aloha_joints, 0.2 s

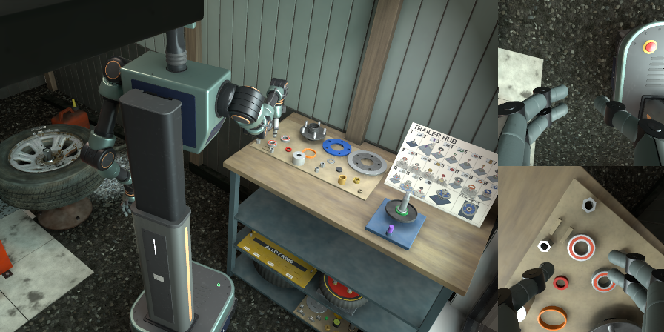R joints 41 -7 58 -5 -100 -23, 619 -176 939, 0 0 -100, 89 45 0, 61, tips 0 -40 145, 12 39 147, -12 39 146. L joints -32 8 72 0 -41 89, 105 331 593, -2 12 -99, -8 -99 -12, 30, tips 0 24 145, 12 -23 147, -12 -23 147. Torso joints 821. Base. Camera -1002 -658 2028, 74 27 -62, 39 -92 6
[-0.561, 0.146, 1.260, 0.004, -0.719, 1.561, 0.23, 0.000, 0.024, 0.145, 0.012, -0.023, 0.147, -0.012, -0.023, 0.147, 0.720, -0.120, 1.016, -0.093, -1.741, -0.402, 0.49, 0.000, -0.040, 0.145, 0.012, 0.039, 0.147, -0.012, 0.039, 0.146, 0.821, 0.000, 0.000, 0.000]

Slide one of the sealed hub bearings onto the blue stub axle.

[-0.561, 0.145, 1.260, 0.004, -0.719, 1.561, 0.24, 0.000, 0.024, 0.146, 0.012, -0.023, 0.147, -0.012, -0.023, 0.147, 0.716, -0.113, 0.921, -0.082, -1.638, -0.567, 0.49, 0.000, -0.040, 0.145, 0.012, 0.039, 0.146, -0.012, 0.039, 0.146, 0.821, 0.000, 0.000, 0.000]
